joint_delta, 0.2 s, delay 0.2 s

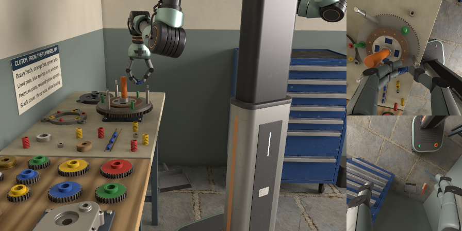R joints -23 51 132 46 -96 -58, 301 -339 227, 0 0 -100, 0 100 0, 126, tips 0 -75 146, 12 74 147, -12 74 147. L joints -22 15 127 12 -103 79, 297 283 159, 2 3 -100, -34 -94 -3, 15, tips 0 16 144, 12 -12 145, -12 -19 146. Torso joints 917. Base. Camera -925 786 455, 83 -45 -32, -47 -88 1

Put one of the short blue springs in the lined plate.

R501497501498498499500t500500500i500500500m500500500 L601480372490526242486t500495498i500500500m500508497 B500500500
